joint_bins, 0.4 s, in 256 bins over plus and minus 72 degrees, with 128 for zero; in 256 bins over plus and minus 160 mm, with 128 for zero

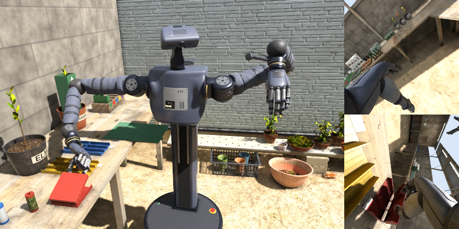R joints 25 90 -52 111 163 -18 -161, 501 -352 71, 83 2 -55, -2 100 0, 23, tips 15 19 124, 15 70 125, 7 44 71, -10 40 63, -21 40 57. L joints 62 119 -27 127 113 -76 21, 317 411 351, 0 0 -100, -100 0 0, 96, tips 15 12 123, 21 -106 124, 4 -106 125, -13 -107 122, -28 -104 102. Torso joints 688. Base. Camera 1234 248 688, -90 -22 -39, -22 98 -4

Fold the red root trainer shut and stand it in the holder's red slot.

136 118 119 119 114 125 139 22 128 128 128 128 128 128 128 128 128 128 128 128 128 128 128 128 128 128 128 128 128 128 255 128 128 128 128 128 128 128 128 128 128 128 128 128 128 128 127 128 128 128
